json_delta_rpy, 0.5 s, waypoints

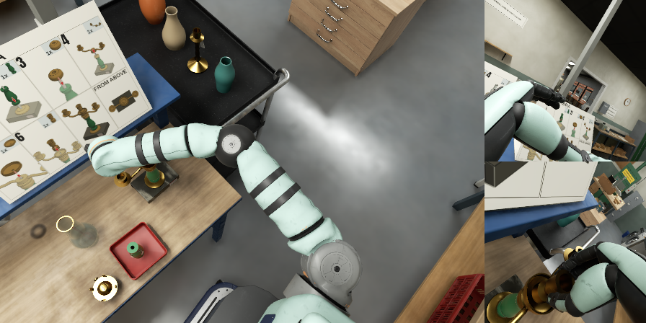R 572 -234 1080, -1 0 -100, 5 -100 0, 17, tips 13 25 104, 21 56 105, 5 54 104. L 432 227 1434, -3 -100 -6, -96 4 -27, 81, tips 13 10 103, 18 -89 104, 3 -89 105. Base. Camera 188 -22 1952, 17 -39 -91, -80 -59 11

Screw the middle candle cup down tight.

{"right": {"position": {"x": 1.7, "y": -0.2, "z": 2.1}, "rotation": {"roll": -0.1, "pitch": -0.3, "yaw": -9.5}, "grip": 0.03, "thumb": {"thumb_x": 1.6, "thumb_y": 16.8, "thumb_z": -5.7}, "index": {"index_x": -2.2, "index_y": -8.9, "index_z": -2.2}, "middle": {"middle_x": -0.6, "middle_y": -7.7, "middle_z": -2.6}}, "left": {"position": {"x": 0.4, "y": 1.5, "z": -0.5}, "rotation": {"roll": 0.0, "pitch": 0.1, "yaw": 0.0}}, "base": {"forward": -0.1, "left": 0.0, "turn_left": 0.0}}
